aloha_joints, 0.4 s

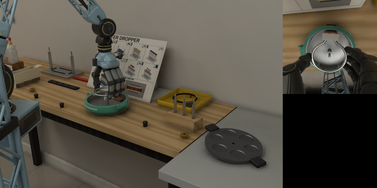R joints 7 23 -28 123 17 39 77, 504 -261 92, -3 2 -100, -53 -85 0, 107, tips 0 -68 177, 30 53 179, 0 62 178, -30 56 179. Torso joints 489. Camera -886 -757 636, 91 22 -36, 22 -97 -3
[0.119, 0.409, -0.481, 2.150, 0.289, 0.683, 1.336, 0.70, 0.000, -0.068, 0.177, 0.030, 0.053, 0.179, 0.000, 0.062, 0.178, -0.030, 0.056, 0.179, 0.489]

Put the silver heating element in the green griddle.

[0.127, 0.423, -0.473, 2.153, 0.301, 0.666, 1.325, 0.61, 0.000, -0.039, 0.177, 0.029, 0.039, 0.178, 0.000, 0.048, 0.178, -0.029, 0.041, 0.178, 0.489]
